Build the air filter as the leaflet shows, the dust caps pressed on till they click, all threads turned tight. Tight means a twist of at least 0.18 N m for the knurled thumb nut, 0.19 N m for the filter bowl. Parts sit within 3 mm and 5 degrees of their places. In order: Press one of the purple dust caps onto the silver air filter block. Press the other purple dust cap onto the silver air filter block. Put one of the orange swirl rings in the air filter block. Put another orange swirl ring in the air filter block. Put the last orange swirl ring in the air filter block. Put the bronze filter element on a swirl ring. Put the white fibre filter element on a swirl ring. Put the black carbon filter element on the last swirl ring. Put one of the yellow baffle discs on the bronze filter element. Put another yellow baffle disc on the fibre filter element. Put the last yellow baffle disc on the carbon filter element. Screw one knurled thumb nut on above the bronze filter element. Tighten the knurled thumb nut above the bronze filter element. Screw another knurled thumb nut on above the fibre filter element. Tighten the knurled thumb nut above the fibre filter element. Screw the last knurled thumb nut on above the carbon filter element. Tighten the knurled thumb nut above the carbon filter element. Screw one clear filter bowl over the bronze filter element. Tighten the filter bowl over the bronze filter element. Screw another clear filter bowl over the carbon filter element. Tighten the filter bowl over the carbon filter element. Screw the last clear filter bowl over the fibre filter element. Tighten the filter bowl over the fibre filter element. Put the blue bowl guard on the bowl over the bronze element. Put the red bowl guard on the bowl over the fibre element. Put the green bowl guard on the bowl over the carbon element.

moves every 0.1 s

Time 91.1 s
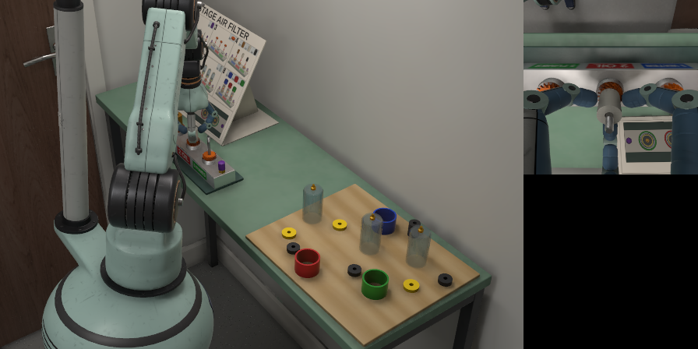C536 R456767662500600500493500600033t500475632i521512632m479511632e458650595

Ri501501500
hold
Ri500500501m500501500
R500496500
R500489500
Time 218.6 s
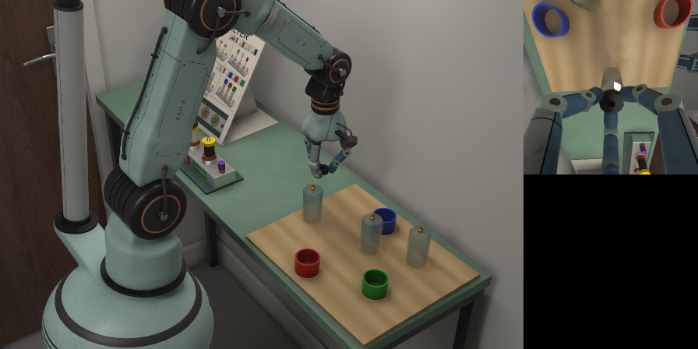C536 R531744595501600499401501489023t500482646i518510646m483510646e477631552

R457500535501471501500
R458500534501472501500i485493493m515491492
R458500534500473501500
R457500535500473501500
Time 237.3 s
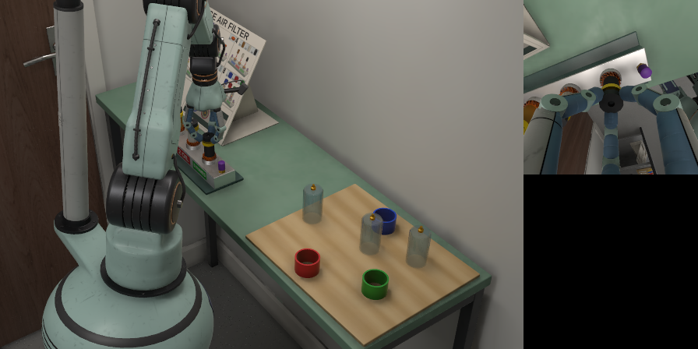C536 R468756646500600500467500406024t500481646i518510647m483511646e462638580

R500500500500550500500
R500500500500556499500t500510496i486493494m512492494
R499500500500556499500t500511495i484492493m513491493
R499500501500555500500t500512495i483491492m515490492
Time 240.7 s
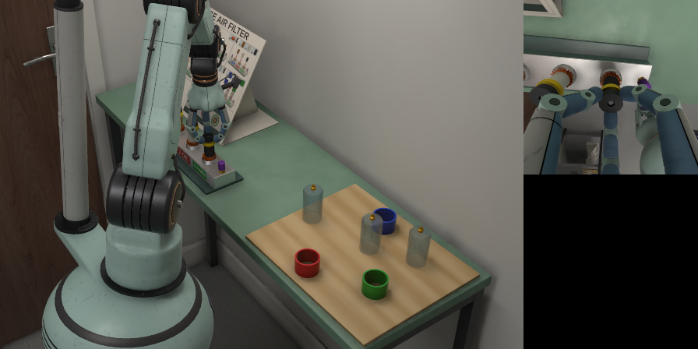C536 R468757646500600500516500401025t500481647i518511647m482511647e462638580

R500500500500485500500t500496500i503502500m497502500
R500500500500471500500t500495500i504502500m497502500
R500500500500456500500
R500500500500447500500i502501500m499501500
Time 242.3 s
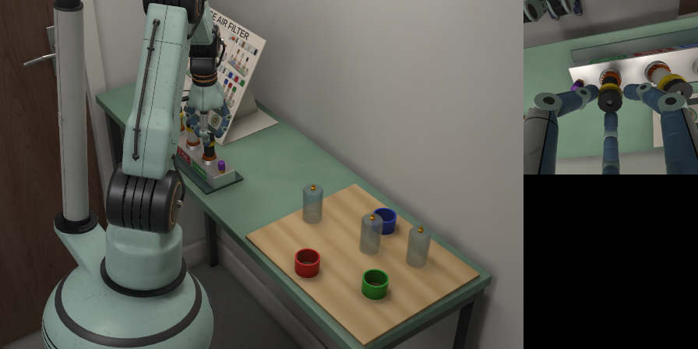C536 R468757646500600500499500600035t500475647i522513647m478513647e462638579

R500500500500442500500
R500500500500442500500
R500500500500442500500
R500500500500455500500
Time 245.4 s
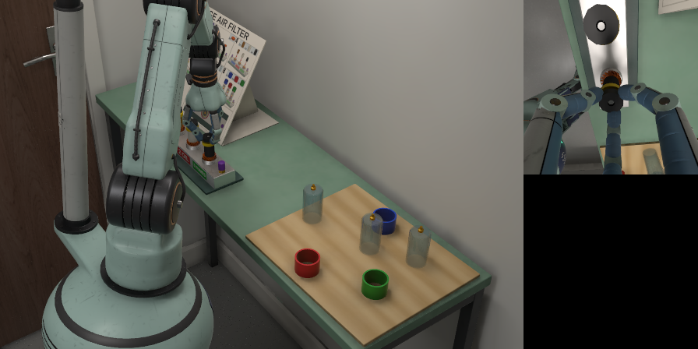C536 R468757645500600500599500487022t500481647i519507646m487513646e462638580

R500500502500555500500i476492487m515480487
R500499502500556499500i475494487m514478487
R501499502500551499500i474496487m512476488
R501499502501533499500
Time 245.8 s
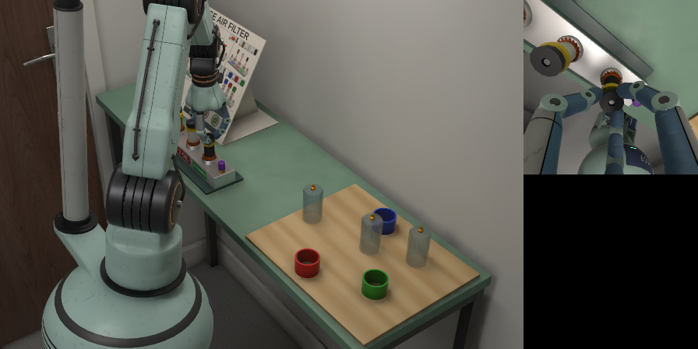C536 R467757646500600500560500420023t500481647i519504646m489517645e462638580

R501499501500512499500i473499488m510471487
R499499500500503500500i476502490m510469486
Rt501518490i477504490
hold
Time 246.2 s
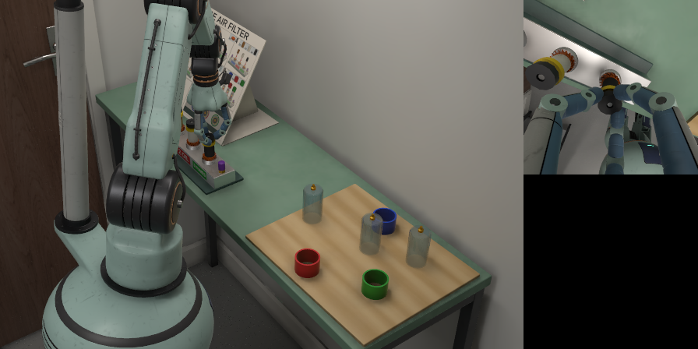C536 R468757646500600500552500414021t500482646i516504645m488517646e463638580

Rt501514493i483501493m510477490
Rt500505498i494501498m504493497
Rt500499500i501500500m499500500
Rt500496500i503501500m497501500
Rt500495500i503502500m495501500
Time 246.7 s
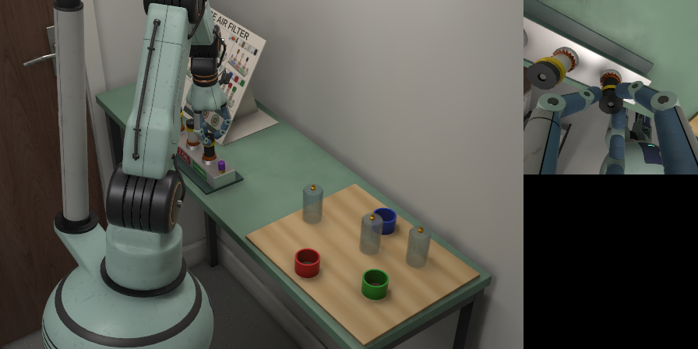C536 R468757646500600500551500414027t500479646i520504646m487520646e462638580

Rt500484500i513512500m484505500
Rt500487500i513514500m482501500
Ri509511500m487498500
Ri503505500
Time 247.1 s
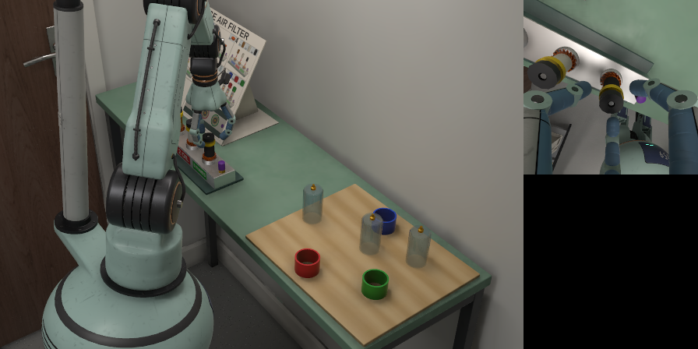C536 R468757646500600500551500414054t500465646i531517646m470520646e462638580

hold
hold
R500499500
R500498500m500499500
R500493500500499500500
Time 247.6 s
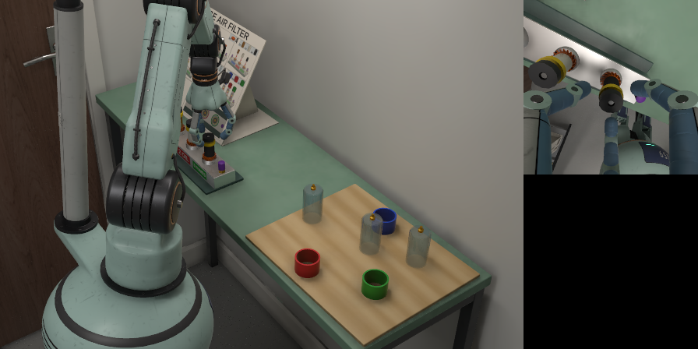C536 R468756646500600500551500414054t500465646i531517646m470518646e462638579

R502487498500497500500
R509483493500490500500
R518483486500481500500
R529488478500470500500
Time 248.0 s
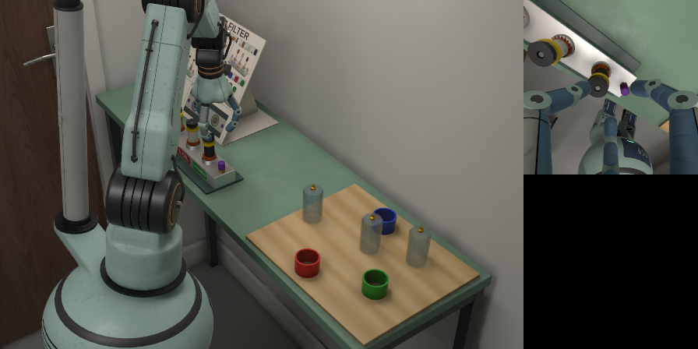C536 R473749642500600501568500427054t500465646i531517646m469518646e463635574

R536492473500461500500
R537496472499457500500
R534499474499456500500
R532500477500456500500
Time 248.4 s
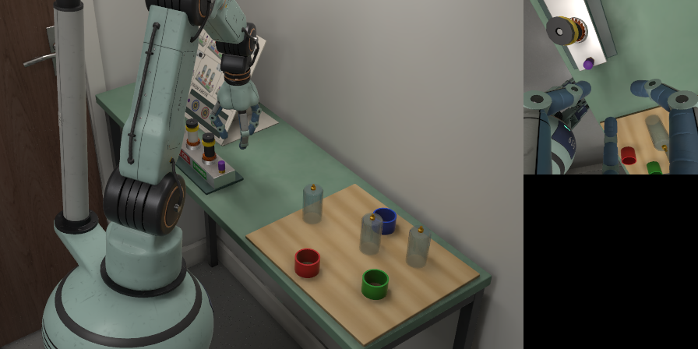C536 R489748630500600500598500482054t500465646i531517646m469518646e467632566

R531500477500455500500
R530499478500455500500
R529500478499456500500
R529500478499456500500
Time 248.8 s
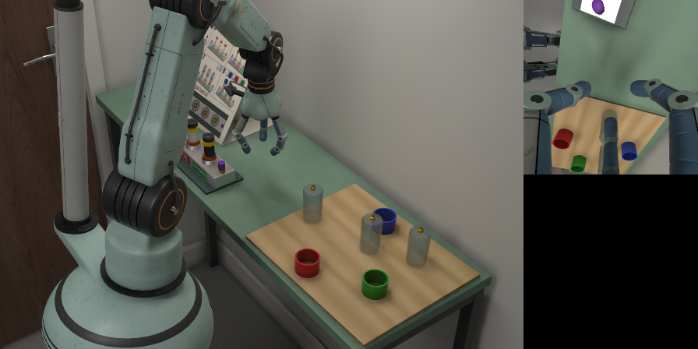C536 R500748621500600500592500539054t500465646i531517646m469518646e470631561

R530500477500455500500
R530500477500456500500
R532501476500455499500
R534502475500455499500
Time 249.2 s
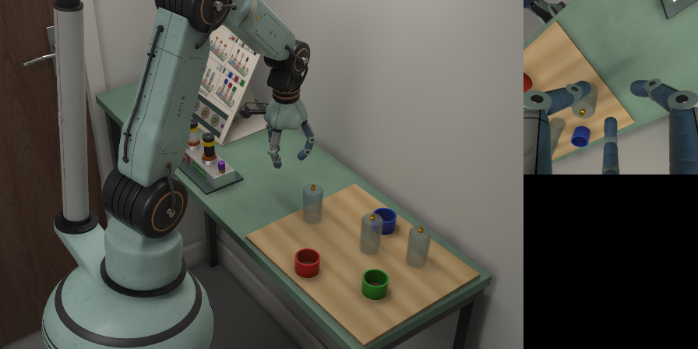C536 R516748610500600501540499592054t500465646i531517646m469518646e473631557

R535505474500456500500
R535510475499460500500
R531514477499467499500
R521516484500477499500
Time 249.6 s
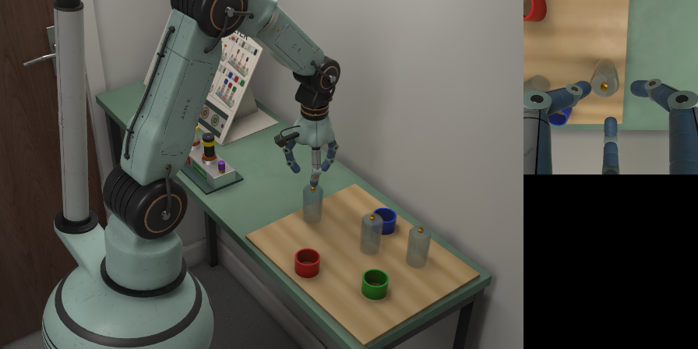C536 R530753599500600500487500599054t500465646i531517646m469518646e479633557

R510514493500487500500
R502508498499494500500
hold
R500500500500500499500
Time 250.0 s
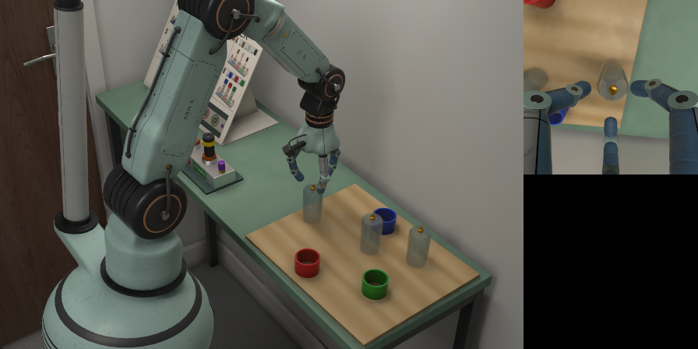C536 R531756598500600500479500598054t500465646i531517646m469518646e482634558

hold
hold
R498503500
R496507499
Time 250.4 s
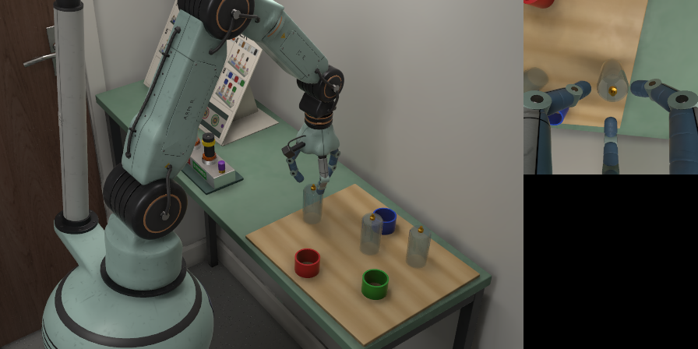C536 R531756598500600500479500598054t500465646i531517646m469518646e482634558

R496513499
R498517500
R499515501
R500510500
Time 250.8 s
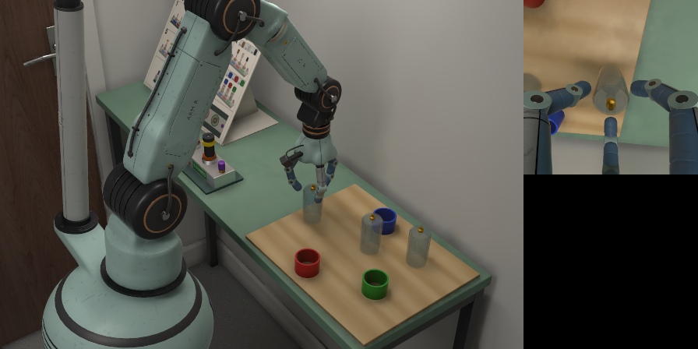C536 R530763598500600500479500598054t500465646i531517646m469518646e484636560

R500505500
R500502500
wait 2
Rt500504500i496498500m503498500
hold
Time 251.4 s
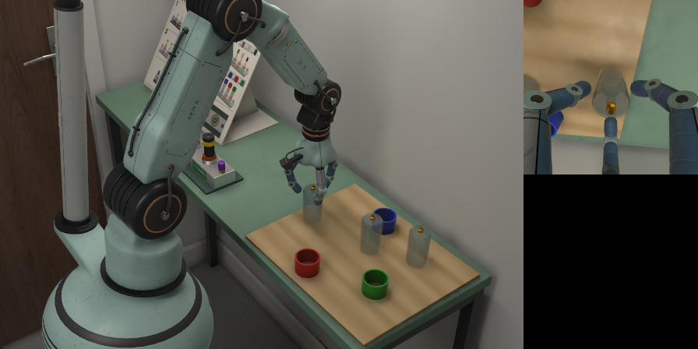C536 R530764598500600500479500598053t500466646i530517646m470517646e485637561

Rt500504500
Rt500504501i497498501m503498501
Rt500504501i497498501m503498501
Rt500505500i496498500m504498500
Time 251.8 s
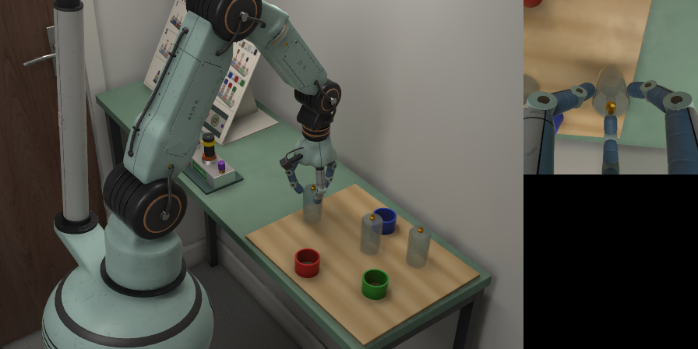C536 R530764598500600500479500598044t500471647i527515647m473515647e485637561

Rt500500499i500501500m505498500
Rt500502499i498499499m501500499
Rt500507498i492495497m507496498
Rt500513496i485491494m512493495
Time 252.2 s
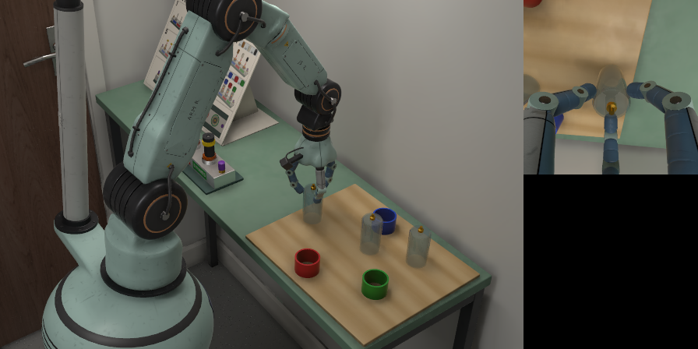C536 R530764598500600500479500598041t500472647i526515647m475514647e485637561

R500499500t500516494i481489492m517490492
R500493500500499500500
R499484501500497500500t500512496i485490494m514491494
R497471503500491500500t500513495i483489493m516491493
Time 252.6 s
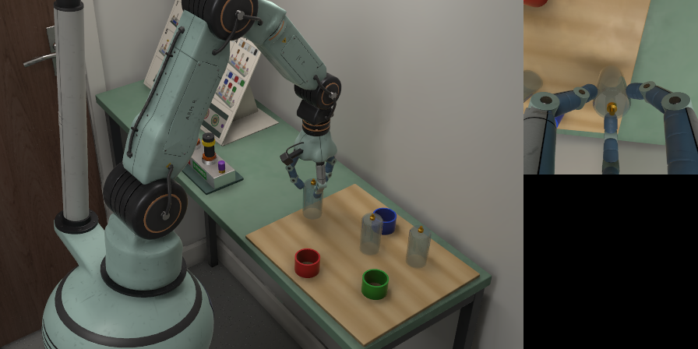C536 R530760598500600500477500597040t500473646i525515646m476514646e483635559

R493460507500484500500m517490493
R485456515500478501500t500514495
R478458522500473501500
R471465528500470500500
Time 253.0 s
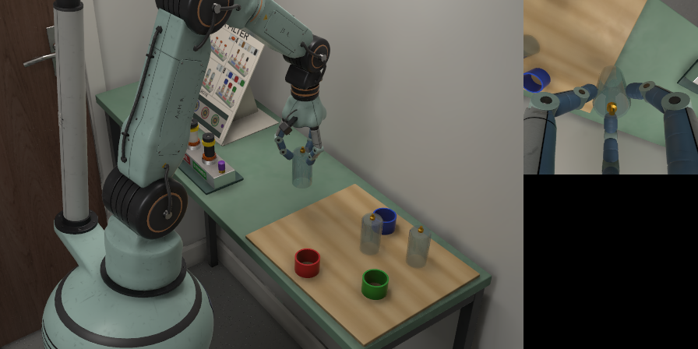C536 R522740606501600500443500582040t500473646i525514646m476514646e473630554

R467472532500467500500
R464480534500464501500
R462485537500462501500
R462491537500462501500
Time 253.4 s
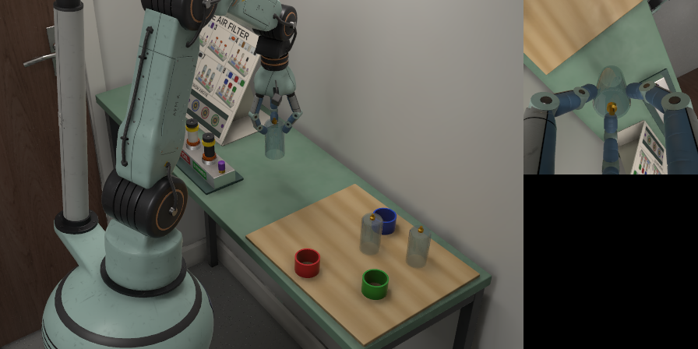C536 R506732621501600500409501541040t500473646i525514646m476514646e467628554

R461494538500460501500
R460496539500458501500
R460498538501458502500
R460500538501459502500
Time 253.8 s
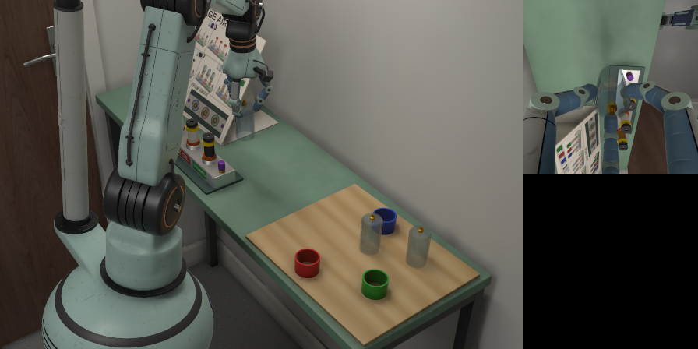C536 R489730637500600500402500479040t500473646i525514646m476514646e465630561

R461501538500460501500
R461501538500461501500
R461501538501461501500
R460501538501463501500
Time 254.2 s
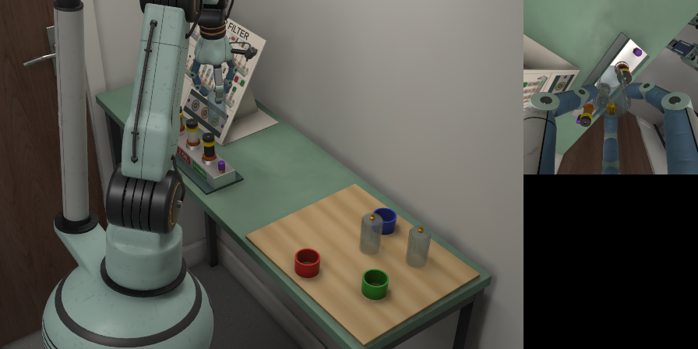C536 R471730654501600499431500428040t500473646i525514646m476514646e462634573

R460501538501465501500
R461501538501468501500
R461501538501471501500
R463501536500475501500
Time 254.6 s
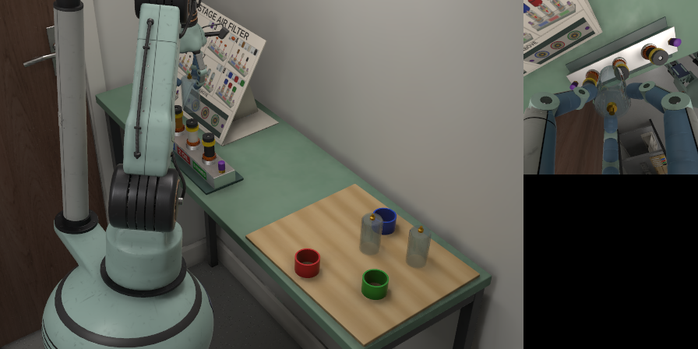C536 R456730668500600500466500406040t500473646i525514646m476514646e456641586

R466503533500479501500
R476506523501487500500
R487507512501493500500
R496504504501497501500t500511496i485491494m514493494
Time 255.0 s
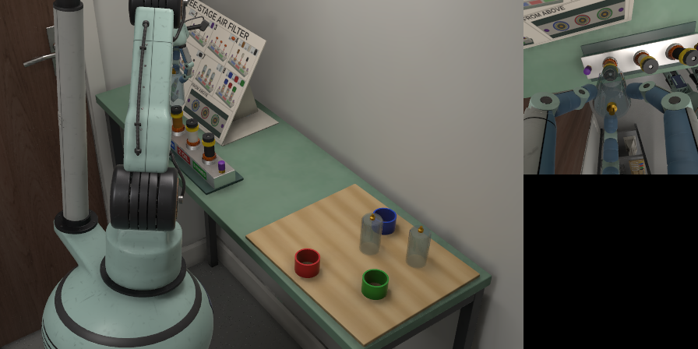C536 R445733679501600500489500401040t500473646i525514646m476514646e451648595

R499502501t500509497i487492495m512494495
hold
Rt500510497m513493495
Rt500513495i484490493m515492493
R500504500t500510496i487492495m512494495
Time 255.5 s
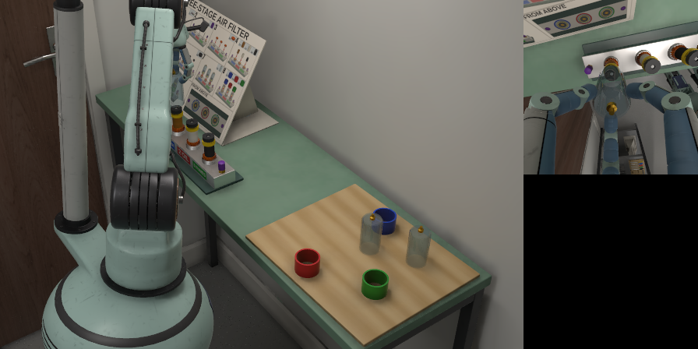C536 R445733679500600500489500401040t500473647i525514646m476514646e451649595

R500509500
R500518500m513493495
R500525500t500512496i484491494m514492494
R500529500t500513495i483490492m516491493
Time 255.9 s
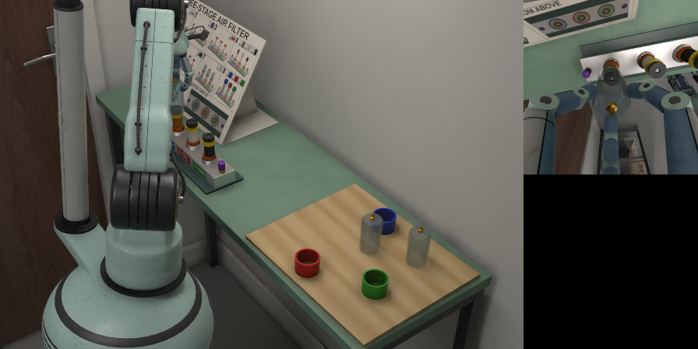C536 R445739679500600500489500401040t500473646i525514646m476514646e452650597

R500529500t500514495i482490492m517491493
R500526500
R500520500
R500513500
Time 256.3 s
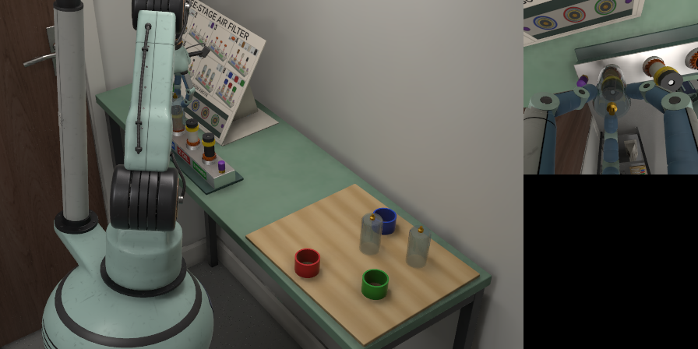C536 R445751679500600500489500401040t500473646i525515646m476514646e452654600

R500508500
hold
hold
hold
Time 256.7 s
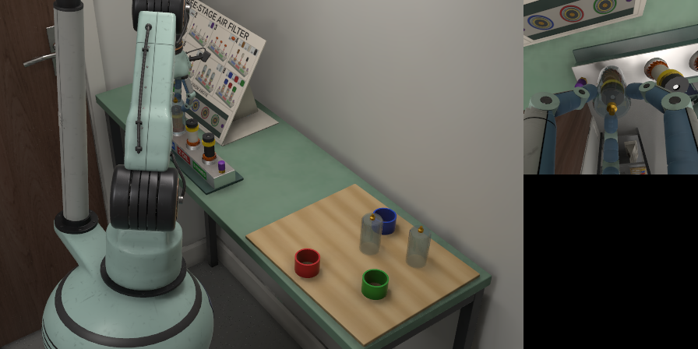C536 R445754679500600500489500401040t500473646i525515646m476514646e452654601

R500501500
R500502500500504500500
R500502500500523499500
R500501500500544499500
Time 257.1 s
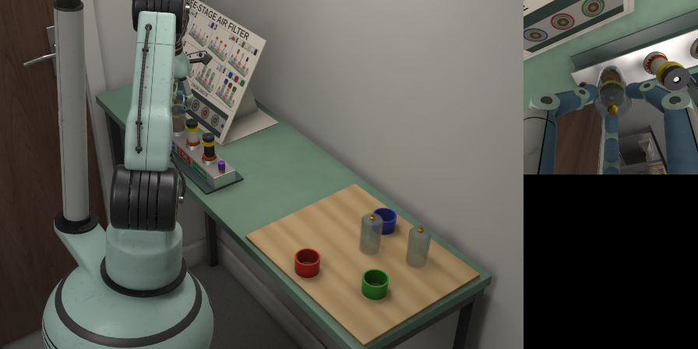C536 R445754679501600500465500406040t500474646i526514646m477515646e451654601

R500500500500553500500
R500500500500555500500
R500500500500555499500
R499500499500556499500
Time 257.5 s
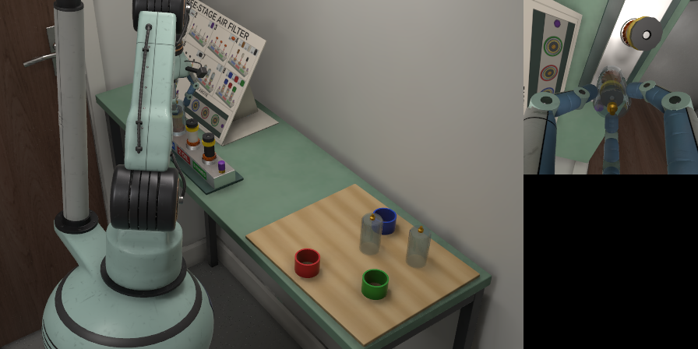C536 R445754679500600500412500452040t500474646i526514646m477515646e452654601

R499500499500556499500
R499500500500555500500
R499500500500556500500
R499500500500556499500i481491492m515490493
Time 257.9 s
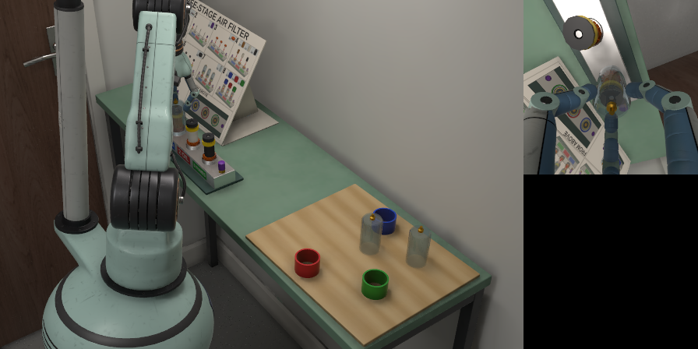C536 R445754679500600500410500543040t500473647i526514646m477514646e452654601

R498500500500556499500
R498500500501555500500
R498500500501555500500
R498500500500556500500
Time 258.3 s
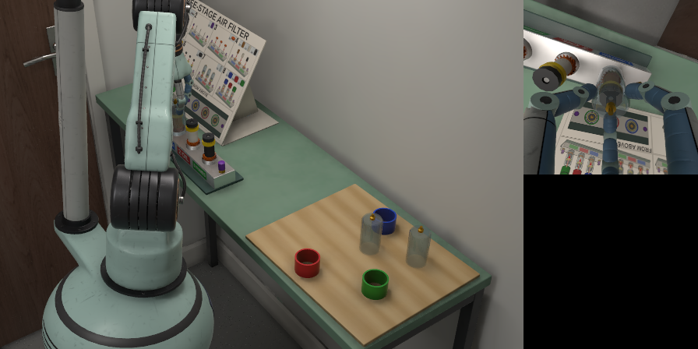C536 R445754679500600500471500596040t500473647i524514646m475513646e452654601

R498500501500556500500
R498500501500556500500
R498500501500556499500i484491494m518492493
R499500501500556499500
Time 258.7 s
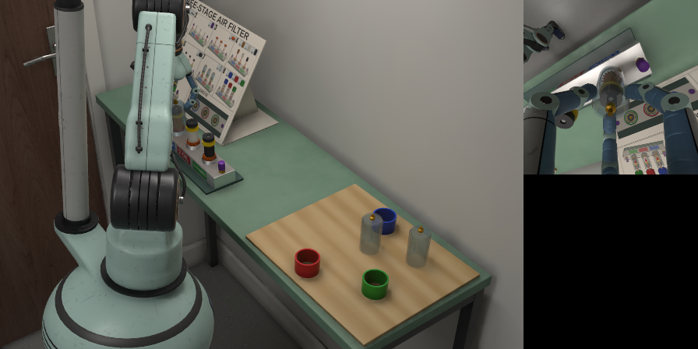C536 R445754679500600499543500590040t500473647i524514646m475513646e451654601

R499500501501555500500
R499500502501555500500
R499500502500556500500
R499500502500556499500
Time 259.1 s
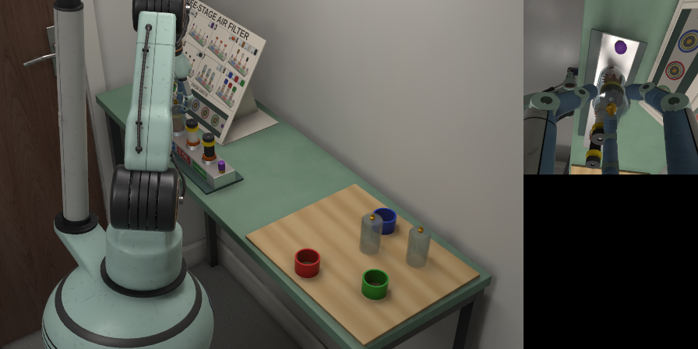C536 R445754679500600500598500519040t500473647i524515646m475514647e452654601

R499500502500557499500i484489493m519491492
R500500502501556499500
R500500502501556500500
R500500501500555500500
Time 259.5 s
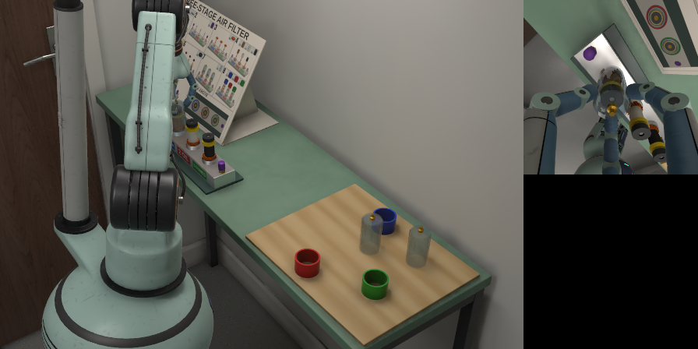C536 R445755679500600500580500440040t500474646i524515647m475515647e452654601

R500500501500555500500
R500500501500553499500
R500500501500533499500
hold
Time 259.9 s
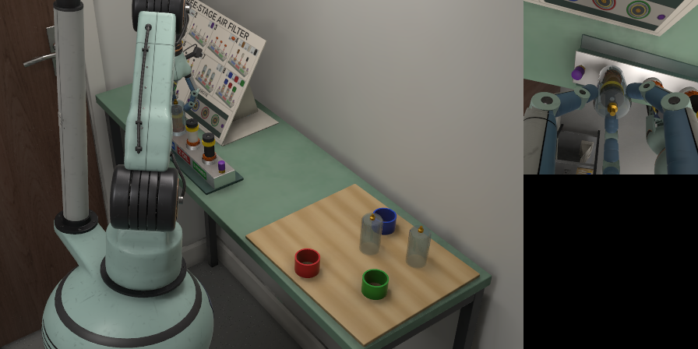C536 R445755679500600500532500405040t500474646i525515647m476515647e451655601

hold
hold
Rt500506498i491494497m509494497
R500500501500497500500t500499500i499500500m501500500
R500499500500489500500t500498500i502501500m498501500
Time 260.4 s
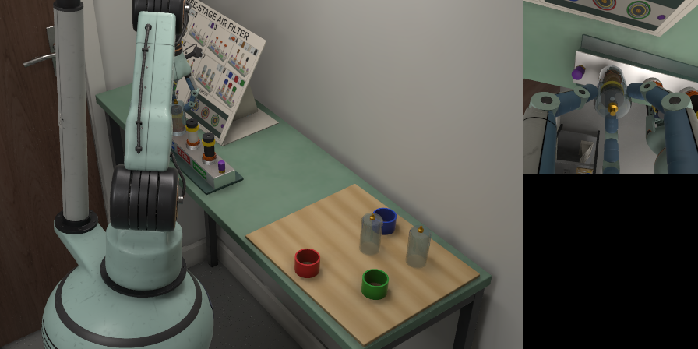C536 R445754679500600500535500406042t500473647i526516647m475516647e451655601

R500498500500479500500t500496500i503501500m497502500
R500497499500463501500t500494500i504501500m496503500
R501496499500449501500m496502500
R501498499500442501500i501500500m498500500
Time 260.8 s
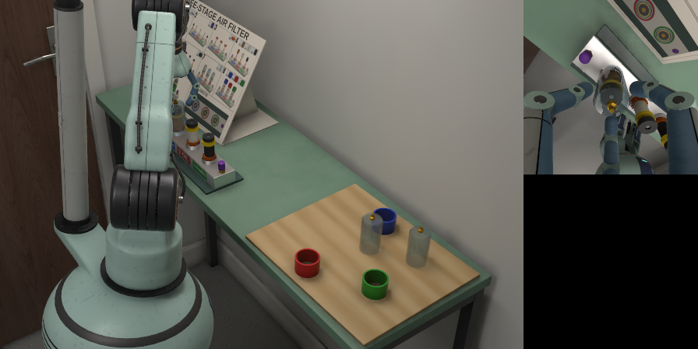C536 R445753679500600500582500443052t500467647i530517647m470518647e452654600

R500499500500441500500
R500500500500442500500m501499500
R500500500499443501500
R500500500499442501500
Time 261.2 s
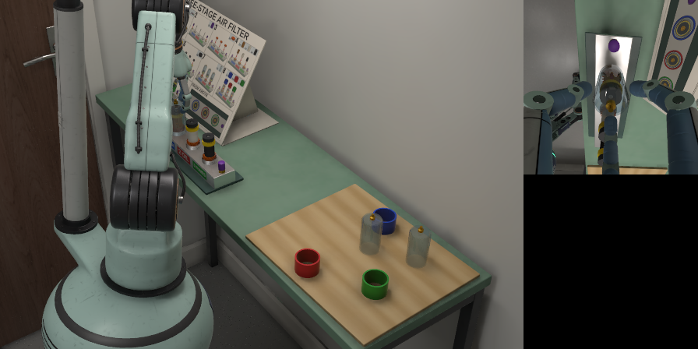C536 R445753679500600500596500526051t500467647i530517647m471517647e452654600

R500500500500441501500
R500500500500442500500
R500500500500442500500
R500500500500442501500
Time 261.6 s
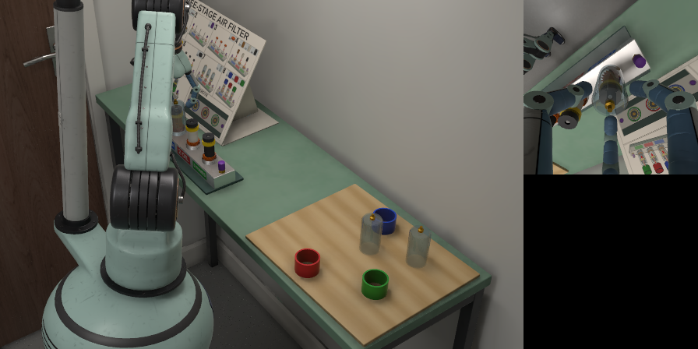C536 R445753679501600500552500586051t500467647i530517647m471517647e451654600

R500500500500441501500
R500500500500443500500
R500500500500442500500
R500500500499441501500
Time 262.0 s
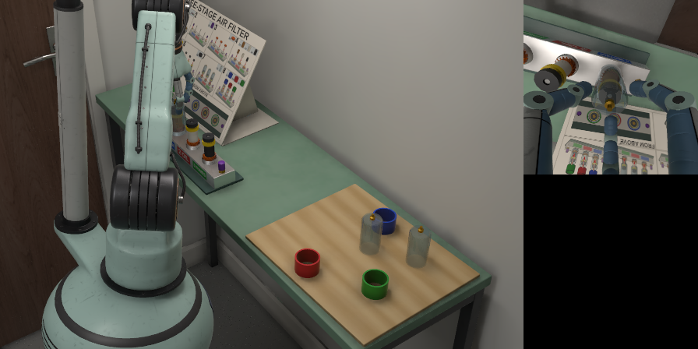C536 R445753679500600500457500590051t500467647i530517647m471517647e452654600

R500500500499443501500
R500500500500442500500
R500500500500441500500
R500500500500442500500
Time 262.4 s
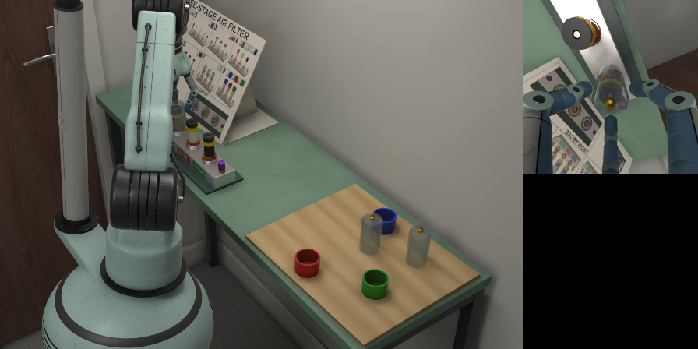C536 R445753679500600500403500525051t500467647i530517647m471517647e452654600

R500500500500442501500
R500500500500442501500
R500500500500442500500
R500500500500442500500
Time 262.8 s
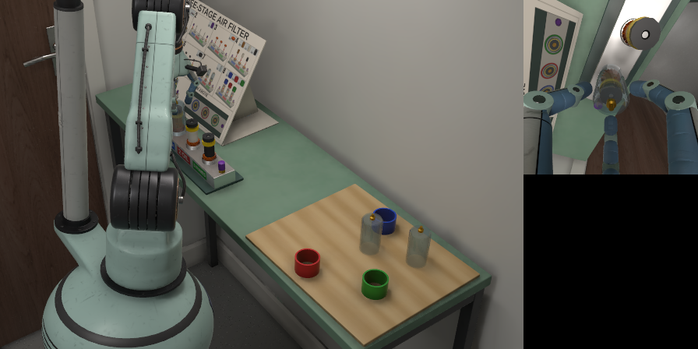C536 R445753679500600500419500441051t500467647i530517647m471517647e452654600

R500501500500442501500
R500502500500443501500
R500503500500446500500
R500502500500466500500
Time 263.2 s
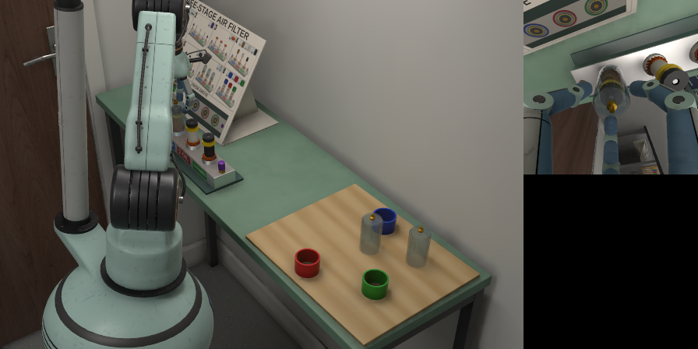C536 R445754679500600500485500401051t500467647i530517647m471517647e452654601

R500501500
hold
hold
Rt500505500i494497500m505497500
hold
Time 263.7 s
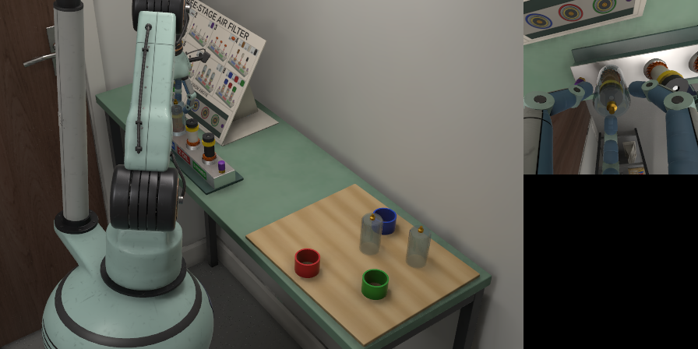C536 R445754679500600500490500401046t500469647i527516647m473516647e452654601

Rt500505500m505497500
Rt500505500i499499499m505497500
Rt500503499i495497498m504498498
Rt500507497i488493495m510494495
Rt500509496i484491494m513492494
hold
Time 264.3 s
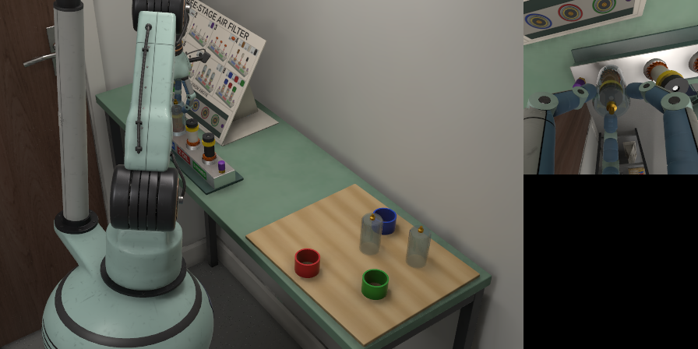C536 R445754679500600500490500401040t500472646i525515647m476514646e452654601

R500500500500512500500t500510497i484491494m514492495
R500500500500534500500t500511496i483490493m516492493
R500500500500550499500t500513495i481489492m517491492
R500500500500555499500i481490492
